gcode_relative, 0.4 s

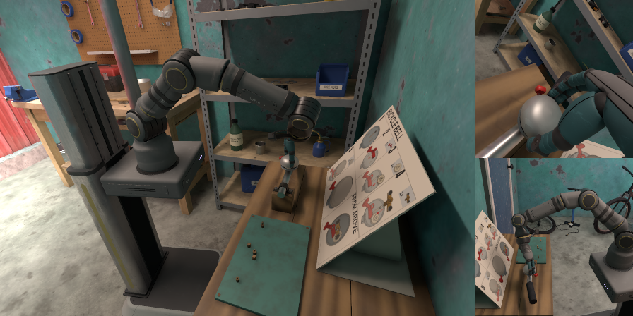R 519 -8 112, 0 0 -100, -10 100 0, 61, tips 12 3 104, 20 76 105, 5 76 105. Base. Camera 479 -676 506, -16 85 -50, 99 15 -7

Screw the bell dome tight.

G91 G1 X-0.1 Y0.6 Z-2.8 A0.0 B0.0 C-1.8 S51.3
M100 (thumb) 0.0 4.8 0.0
M100 (index) 0.0 -4.2 0.0
M100 (middle) -0.1 -5.6 0.0
